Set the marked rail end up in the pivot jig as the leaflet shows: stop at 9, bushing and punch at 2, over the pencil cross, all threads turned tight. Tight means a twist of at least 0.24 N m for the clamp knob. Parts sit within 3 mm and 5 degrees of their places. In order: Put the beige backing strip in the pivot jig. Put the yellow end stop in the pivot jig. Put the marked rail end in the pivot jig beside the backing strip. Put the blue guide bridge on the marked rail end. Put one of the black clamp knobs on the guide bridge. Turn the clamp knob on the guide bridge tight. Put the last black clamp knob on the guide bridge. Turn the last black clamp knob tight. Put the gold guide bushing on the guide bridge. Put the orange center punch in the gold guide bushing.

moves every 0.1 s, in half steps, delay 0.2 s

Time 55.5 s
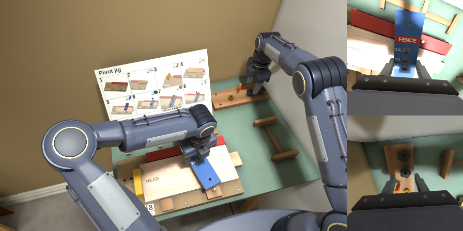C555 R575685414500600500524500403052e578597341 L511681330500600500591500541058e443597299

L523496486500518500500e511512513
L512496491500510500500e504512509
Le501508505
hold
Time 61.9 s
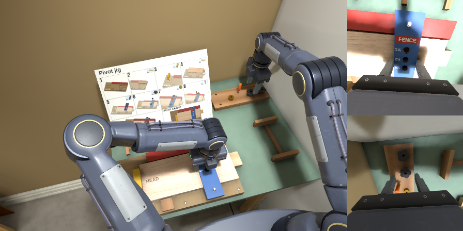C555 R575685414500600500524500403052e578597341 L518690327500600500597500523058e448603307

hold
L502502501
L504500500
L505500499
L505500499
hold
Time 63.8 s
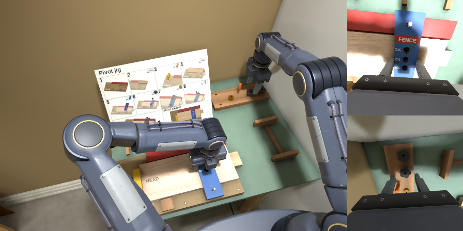C555 R575685414500600500524500403052e578597341 L518690326500600500597500523058e448603306

L501500505
L502500501
L503500499
L503500495
L501500494
L501498494
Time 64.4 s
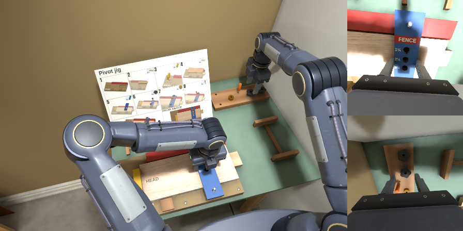C555 R575685414500600500524500403052e578598341 L518690326500600500597500523058e448603307

hold
L500500496500502500500
L499500497
L502500497
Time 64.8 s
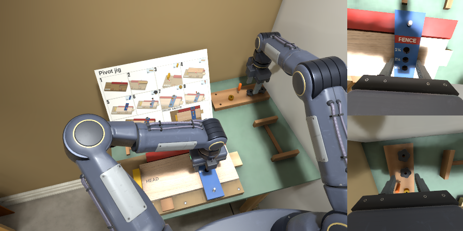C555 R575685414500600500524500403052e578597341 L518690326500600500597500523058e448603306

hold
L505500496
L504500493
L507500492
hold
L501496498500500500500
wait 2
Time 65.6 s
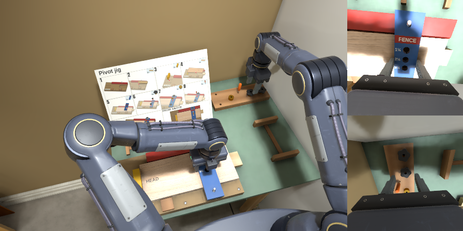C555 R574685414500600500524500403052e578597341 L518690326500600500597500522058e448603307

hold
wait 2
R501504498
R502508497
R502510497
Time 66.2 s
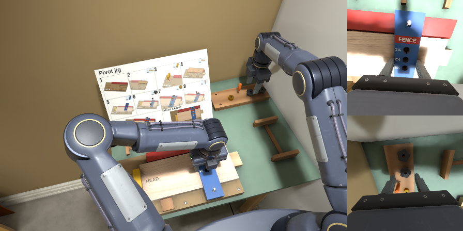C555 R575685414500600500524500403052e578597341 L518690326500600500597500523058e448602307

R500510496
R500510496
R501510498
R501510498
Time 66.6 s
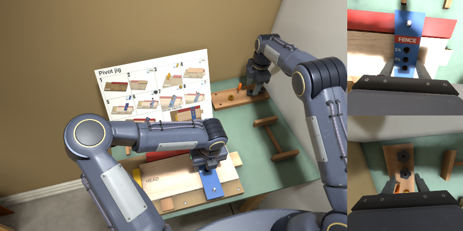C555 R575687414500600500524500403052e578598341 L518690326500600500597500523058e448603307

R501510498
R502510497
R502510497
R502510497
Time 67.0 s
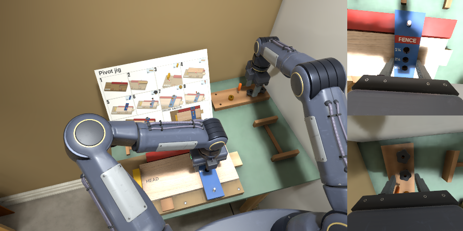C555 R575690414500600500524500403052e578599342 L518690326500600500597500523058e448603307

R501510498
R501510498
R501510498
R499510497
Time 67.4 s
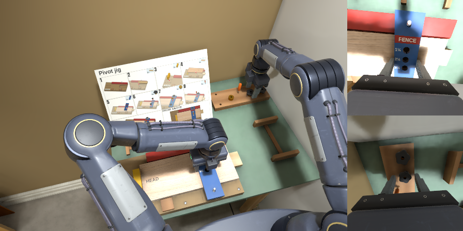C555 R575692414500600500524500403052e578600342 L518690326500600500597500523058e448603307

R499510497
R499508497
R502506497
hold
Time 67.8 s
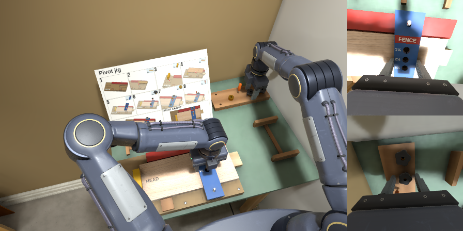C555 R575695414500600500524500403052e578602343 L518690326500600500597500523058e448603307

hold
R500498500500500500460 L499500497500500500515
R499498497500500500460
R499498497500500500460
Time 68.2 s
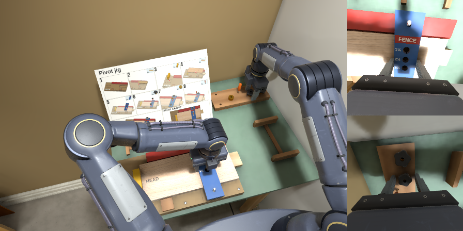C555 R575696414500600500524500403052e578602343 L518690326500600500597500523058e448603307

hold
hold
R501498498502500501463 L501498498
hold
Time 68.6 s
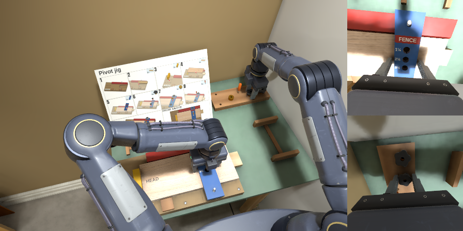C555 R575696414500600500524500403034e578602343 L518690326500600500597500523073e448603307

R501476498500500500500 L499478497
R500448496 L498452496
R496428484 L484436492500496500500
R492428467 L466440486500492500500
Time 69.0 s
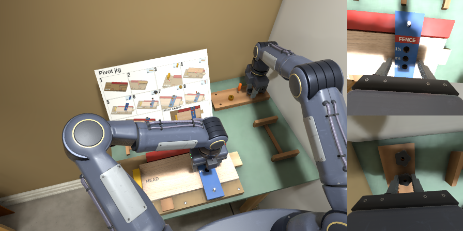C555 R575692414500600500524500403033e578601343 L518687326500600500597500523073e448602306

R483438455 L443454479500484500500e454470437
R477454446500496500500 L423470472500474500500e446474423
R475472452500476500500 L409478468500470500500e446472408
R479486466498452499500 L408480467500470500500e454468399
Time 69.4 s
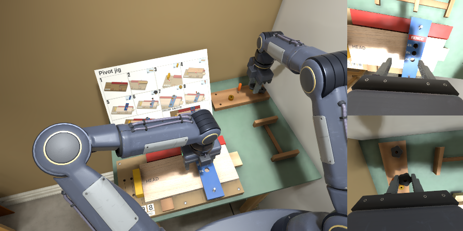C555 R573679407500600500524500403033e578589336 L509676323500600500595500531073e442593296

R477496469498428499500 L407482469500470500500e464468394
R466498463499412502500 L405482468499470502500e474470393
R457496455499400502500 L404480465499470502500
R455496451500392500500 L404480465500470500500
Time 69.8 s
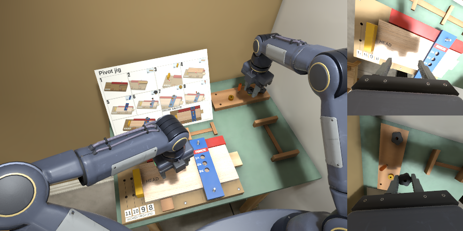C555 R567677399500600500560500420033e578582330 L489672317500600500585499552073e432587274

R454498449500388500500 L403480467500470500500
R454500449499388502500 L405480468499470502500e514474408
R455498451499388502500 L408480467499470502500e517480419
R455500451500388500500 L406482466500470500500
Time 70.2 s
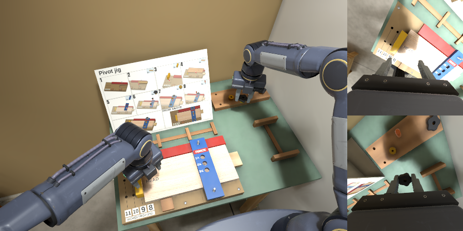C555 R557676389500600500599500488033e581577326 L468668310501600501572499570073e431579250

R453498450500388500500 L403482467500470500500
R454498449499388502500 L404480465499470502500
R456498450499388502500 L411480469499472502500
R456498450500390500500 L423482472499474502500
